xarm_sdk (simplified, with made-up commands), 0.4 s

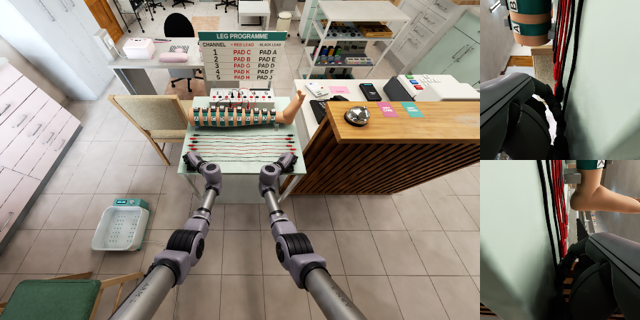R 636 -285 825, 3 -80 -60, 97 -12 21, 8, tips 15 31 108, 22 63 109, 5 44 74, -11 40 66, -27 37 59. L 639 285 825, 1 80 -60, -97 -15 -21, 7, tips 15 -31 108, 22 -62 110, 5 -44 74, -11 -40 66, -27 -38 59. Base. Head 0 60. Camera 227 0 1579, 50 0 -87, 0 -100 0
right.set_servo_cartesian([635.9, -285.1, 824.9, 160.8, 50.7, 67.6])
right.set_gripper_position(68)
right.move_thumb(14.9, 30.6, 108.1)
right.move_index(22.3, 63.1, 109.4)
right.move_middle(5.0, 43.5, 74.2)
right.move_ring(-11.3, 40.1, 65.8)
right.move_little(-27.0, 37.3, 59.3)
left.set_servo_cartesian([638.6, 285.3, 824.6, -160.7, 50.4, -66.1])
left.set_gripper_position(64)
left.move_thumb(14.6, -30.6, 108.0)
left.move_index(22.3, -62.2, 109.6)
left.move_middle(5.0, -43.5, 74.1)
left.move_ring(-11.3, -40.4, 66.3)
left.move_little(-27.1, -38.0, 59.3)
base.move(0.0, 0.0, 0.0)
head.move(0.1, 60.0)

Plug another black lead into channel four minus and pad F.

right.set_servo_cartesian([634.9, -285.1, 822.9, 160.8, 50.7, 67.6])
right.set_gripper_position(0)
right.move_thumb(15.2, 36.0, 108.2)
right.move_index(21.1, 55.5, 109.5)
right.move_middle(5.0, 43.6, 73.5)
right.move_ring(-11.8, 40.0, 65.9)
right.move_little(-27.3, 38.0, 58.7)
left.set_servo_cartesian([637.3, 285.6, 822.4, -161.0, 50.5, -66.2])
left.set_gripper_position(5)
left.move_thumb(15.6, -35.6, 108.0)
left.move_index(21.1, -55.0, 109.7)
left.move_middle(5.0, -43.9, 74.1)
left.move_ring(-11.4, -40.4, 66.4)
left.move_little(-27.2, -38.0, 59.3)
base.move(0.1, 0.1, 0.0)
head.move(0.3, 60.1)
